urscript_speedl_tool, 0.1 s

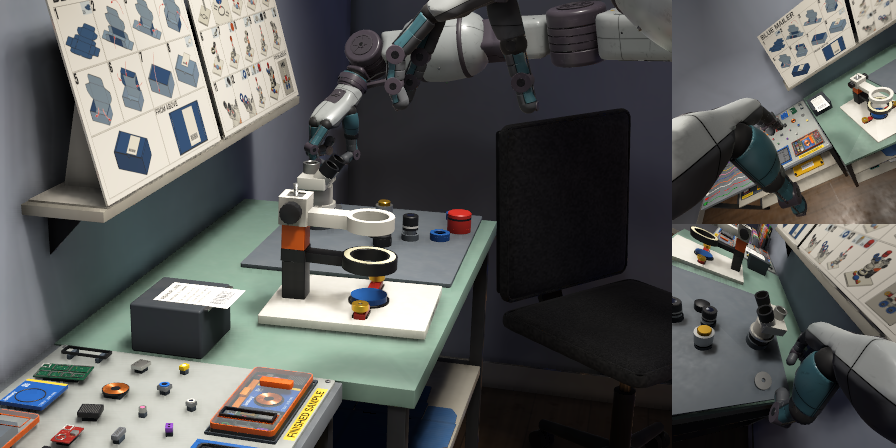R -1 571 2244, -2 100 -4, -71 -5 -70, 28, tips 25 24 133, 25 92 135, 8 55 93. L 151 236 1269, 0 100 0, 98 0 -22, 119, tips 22 14 152, 30 -130 154, 6 -130 154. Base. Camera 662, 0 30 96, 100 -1 0

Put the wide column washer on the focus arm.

speedl(in_tool([0.045, 0.044, 0.170, 0.04, -0.07, 0.08]), a=5) # right
rq_move(194) # right
set_thumb([0.000, 0.000, 0.000]) # right
set_index([0.000, 0.000, 0.000]) # right
set_middle([0.000, 0.000, 0.000]) # right
speedl(in_tool([0.000, 0.000, 0.000, 0.00, 0.00, 0.00]), a=5) # left
rq_move(0) # left
set_thumb([0.000, 0.000, 0.000]) # left
set_index([0.000, 0.000, 0.000]) # left
set_middle([0.000, 0.000, 0.000]) # left
set_base([0.000, 0.000, 0.00])
